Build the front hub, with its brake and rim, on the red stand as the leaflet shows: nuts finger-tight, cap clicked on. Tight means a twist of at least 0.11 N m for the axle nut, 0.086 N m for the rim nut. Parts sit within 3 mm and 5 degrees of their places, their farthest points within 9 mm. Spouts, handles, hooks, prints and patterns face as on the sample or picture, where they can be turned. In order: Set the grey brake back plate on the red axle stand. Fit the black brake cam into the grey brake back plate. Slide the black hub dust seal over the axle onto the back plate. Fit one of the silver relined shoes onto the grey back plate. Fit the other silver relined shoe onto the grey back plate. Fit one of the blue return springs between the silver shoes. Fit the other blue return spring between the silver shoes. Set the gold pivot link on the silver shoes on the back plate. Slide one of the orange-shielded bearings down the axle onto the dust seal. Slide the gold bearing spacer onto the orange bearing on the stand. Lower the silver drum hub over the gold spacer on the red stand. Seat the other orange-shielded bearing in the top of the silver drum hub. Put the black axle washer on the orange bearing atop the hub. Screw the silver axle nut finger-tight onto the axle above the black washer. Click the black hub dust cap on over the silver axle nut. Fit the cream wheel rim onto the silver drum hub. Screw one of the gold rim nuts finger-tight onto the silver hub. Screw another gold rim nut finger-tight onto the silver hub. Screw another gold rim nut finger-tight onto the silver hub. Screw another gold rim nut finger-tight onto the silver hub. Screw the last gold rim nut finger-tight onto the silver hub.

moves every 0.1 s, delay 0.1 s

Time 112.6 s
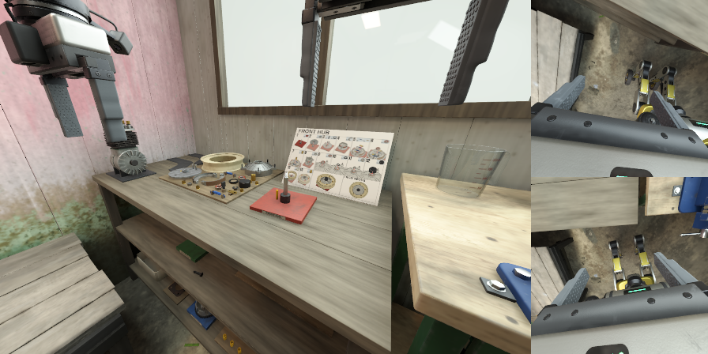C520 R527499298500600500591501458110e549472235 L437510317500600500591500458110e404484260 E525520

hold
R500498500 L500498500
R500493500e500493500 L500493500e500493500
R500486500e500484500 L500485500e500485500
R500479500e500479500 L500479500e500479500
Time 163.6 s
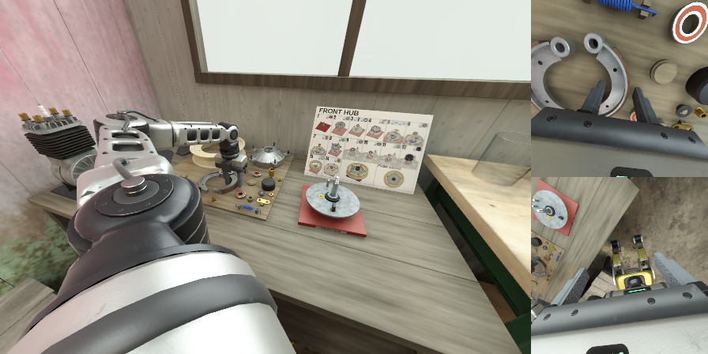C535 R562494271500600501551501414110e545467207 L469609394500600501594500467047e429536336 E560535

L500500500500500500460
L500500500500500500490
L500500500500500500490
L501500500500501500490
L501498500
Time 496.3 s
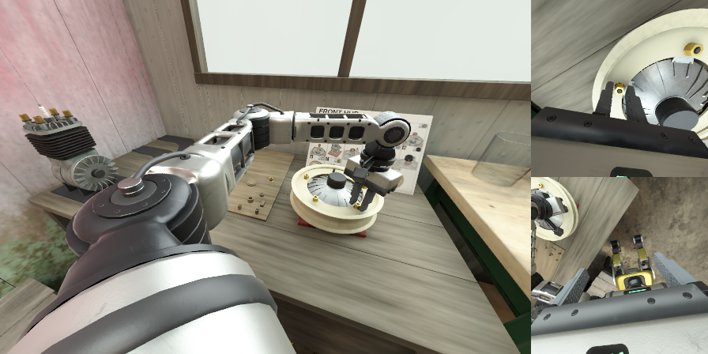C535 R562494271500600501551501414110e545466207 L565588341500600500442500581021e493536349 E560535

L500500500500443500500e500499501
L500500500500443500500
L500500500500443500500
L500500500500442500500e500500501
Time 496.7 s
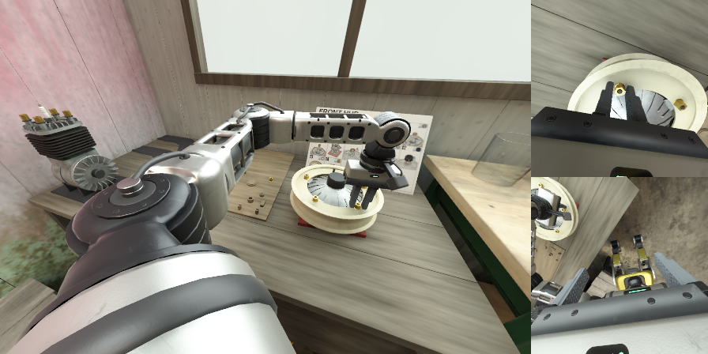C535 R562494271500600501551501414110e545466207 L565588341500600500401500511021e493535349 E560535

L500500500500442500500
L500500500500443500500
L500500500500443500500e500499501
L500500500500443500500
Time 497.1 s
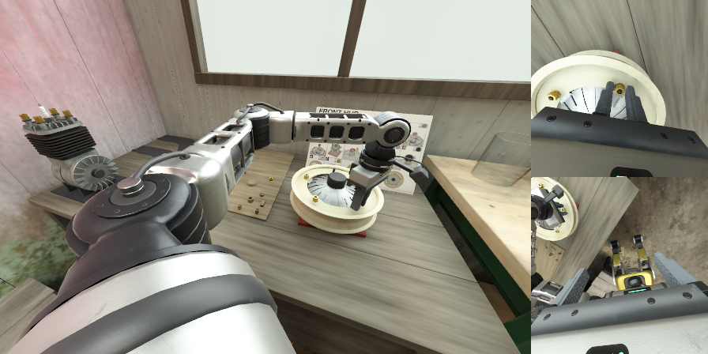C535 R562494271500600501551501414110e545466207 L565588341500600500425500433021e493536349 E560535

L500500500500443500500
L500500500500443500500e500499501
L500500500500443500500
L500500500500443500500
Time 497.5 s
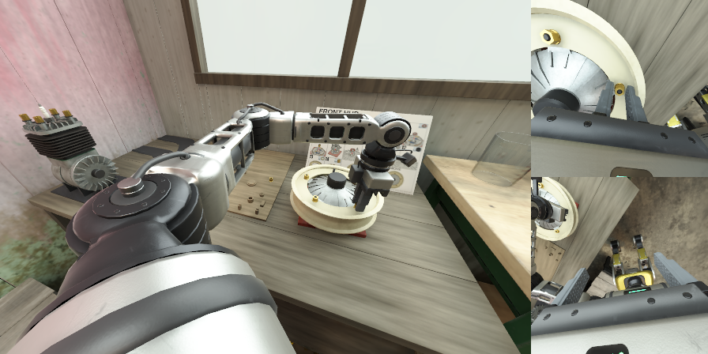C535 R562494271500600500551500414110e545466207 L565588341500600500499500400021e494535349 E560535

L500500500500442500500e500500501
L500500500500442499500
L500500500500447499500
L500500500500466500500e500499501
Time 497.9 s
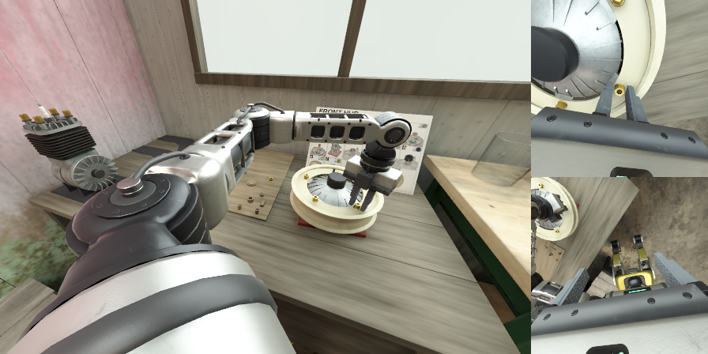C535 R562494271500600501551501414110e545466207 L565588341500600500574500433021e494535349 E560535

hold
hold
L500500500500500500479
hold
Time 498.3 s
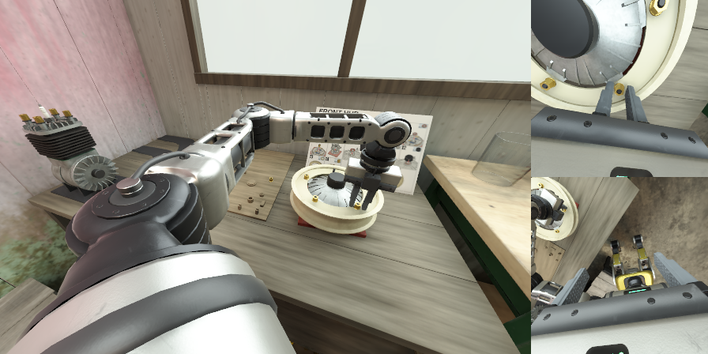C535 R562494271500600501551501414110e545466207 L565588341500600500591500458021e494535349 E560535

hold
hold
L500500500500504500500
L500500500500524500500
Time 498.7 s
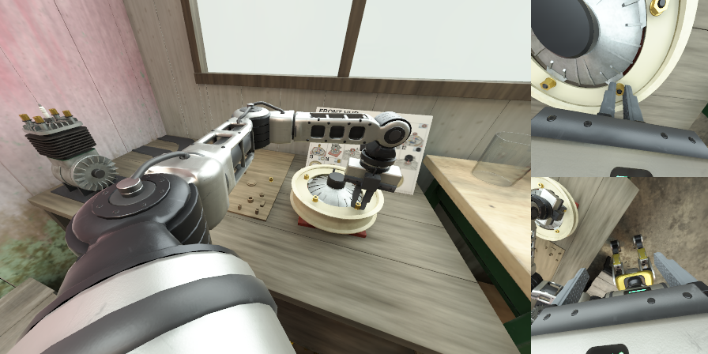C535 R562494271500600501551501414110e545466207 L565588341500600500591500458013e494535349 E560535

L500500500500545500500
L500500500500555500500e500499501
L500500500500556500500
L500500500500557500500
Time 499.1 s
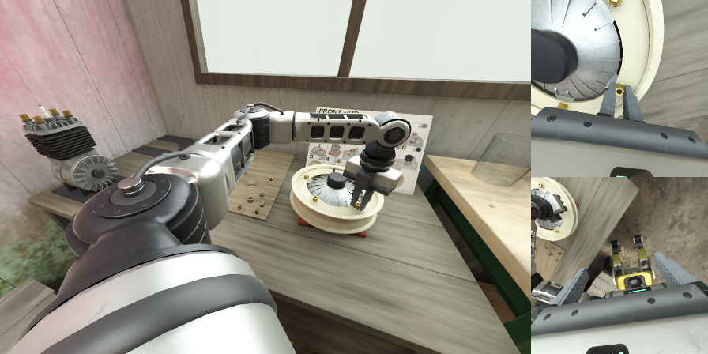C535 R562494271500600501551501414110e545466207 L565588341500600500556500417013e493535349 E560535

L500500500500557501500
L500500500500557501500e501498500
L500500500500557500500
L500500500500557500500
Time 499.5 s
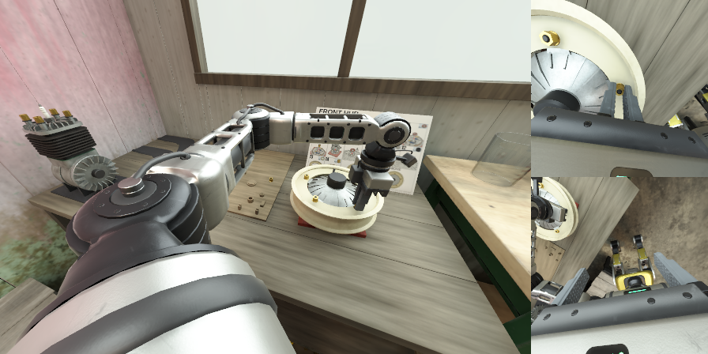C535 R562494271500600501551501414110e545466207 L565588340500600500487500401013e494536349 E560535

L500500501500557500500
Re500501500 L500500501500558500500e500498500
L500500501500558500500
L500500501501557500500
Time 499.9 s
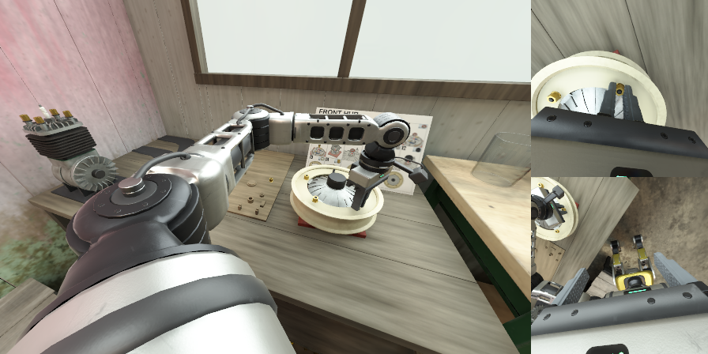C535 R562495271500600501551501414110e545466207 L565588340500600500412500452013e493536350 E560535

L500501501501557500500
Re500501500 L500500501500557500500e500498500
L500500501501557500500
L500501501501557500500
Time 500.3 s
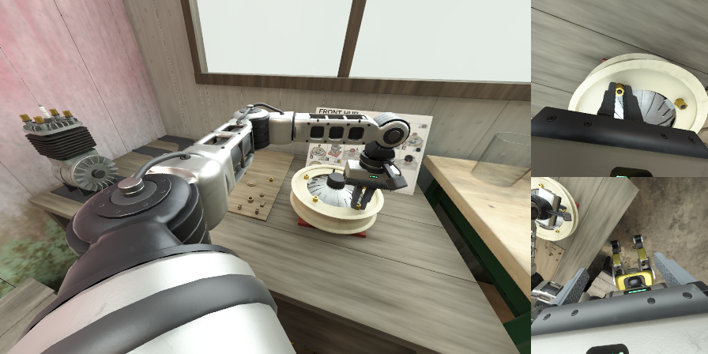C535 R562494271500600501551501414110e545467207 L565588340500600500403500523013e493536350 E560535

L500500501500557500500
L500500501500557500500
L500501500501553500500e501499501
L500501500501534500500
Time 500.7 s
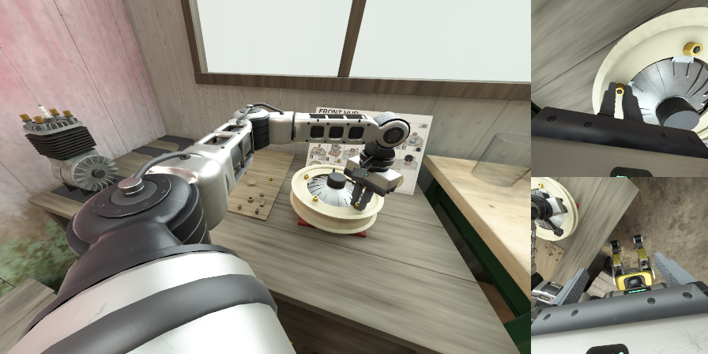C535 R562494271500600501551501414110e545466207 L565588341500600500461500592013e493536350 E560535

L500500500500513500500
hold
hold
L500500500500500500510
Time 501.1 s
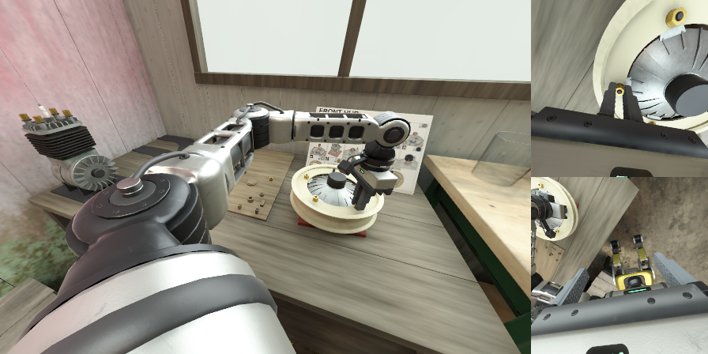C535 R562494271500600501551501414110e545467207 L565588341500600500490500600013e493535350 E560535

L500500500500500500508
L500500500500496500500
L500500500500477500500
L500500500500456500500
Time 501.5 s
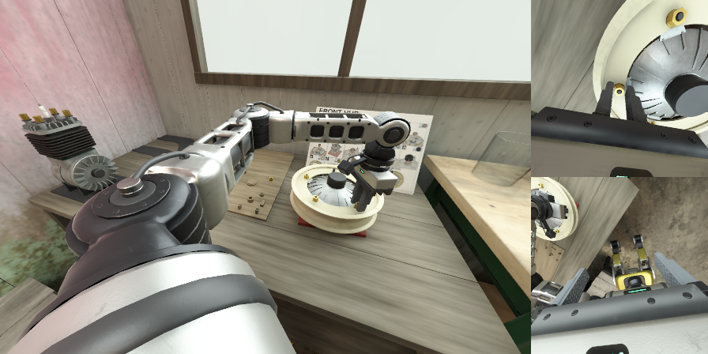C535 R562494271500600501551501414110e545467207 L565588341500600500489500599021e493535350 E560535

L500500500500445500500e501499501
L500500500500443500500
L500500500500443500500
L500500500500443500500e501499501
